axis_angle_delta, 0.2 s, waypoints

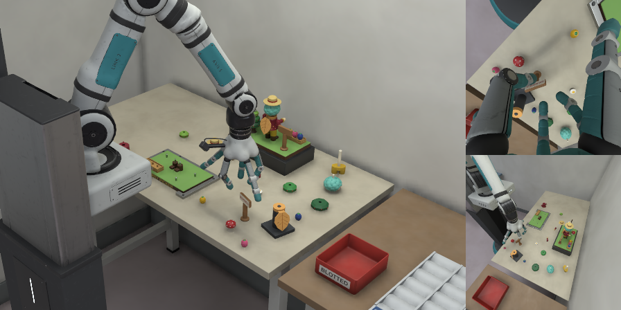R 419 -180 122, 0 1 -100, 100 -8 0, 48, tips 0 -32 147, 110 -36 132, 19 26 147, -19 26 147, -113 -36 129. Base. Camera -803 -1252 1176, 64 57 -51, 67 -74 2

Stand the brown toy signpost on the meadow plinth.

position: 0.1 -2.7 -2.3; rotation: -0.04 0.02 -1.00 13.4; gripper: 4.8; thumb: 0.0 0.0 0.0; index: 0.4 -0.1 -0.4; middle: 0.0 0.0 0.0; ring: 0.0 0.0 0.0; little: 0.0 0.0 0.0
base: 0.0 0.1 0.0
